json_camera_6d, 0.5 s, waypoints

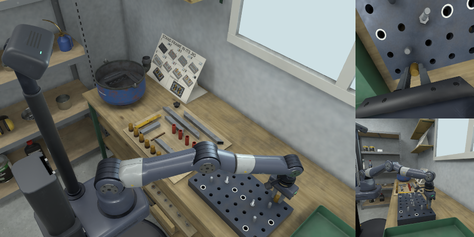R 430 341 1251, -1 73 68, -63 -53 56, 23. Base. Camera 1169, 1 -73 -68
{"arm": {"position": [0.430, 0.341, 1.251], "rotation": [-0.773, 0.428, -0.468, -0.634, -0.533, 0.560], "gripper": 0.023}, "base": [0.000, 0.000, 0.000]}

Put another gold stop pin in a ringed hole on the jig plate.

{"arm": {"position": [0.430, 0.342, 1.252], "rotation": [-0.773, 0.427, -0.469, -0.634, -0.534, 0.560], "gripper": 0.038}, "base": [0.000, 0.000, 0.000]}
